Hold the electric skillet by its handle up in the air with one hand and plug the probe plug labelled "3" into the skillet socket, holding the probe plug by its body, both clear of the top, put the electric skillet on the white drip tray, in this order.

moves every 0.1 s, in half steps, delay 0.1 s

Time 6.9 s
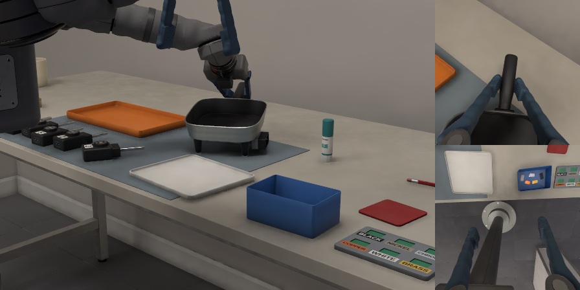C516 R492539515500600500580500440124e533486444 L512590660521566572597493478027e420525596

L438498508486456501500e518468491
L440498502484458501500e518470491
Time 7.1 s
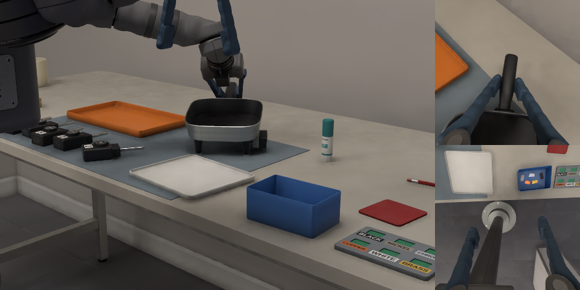C516 R492539515500600500580500440124e533486444 L506590662511568572599493491027e421523596

L442498496482458499500e516472491
L442498494482458499500e514474493
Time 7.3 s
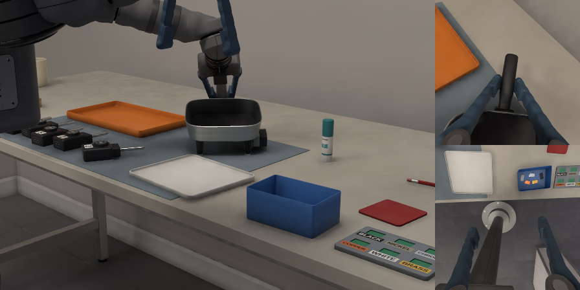C516 R492539515500600500580500440124e533486444 L501590662502572570600493504027e422520595

L444498488482458497500e510480492
L447498484480458497500
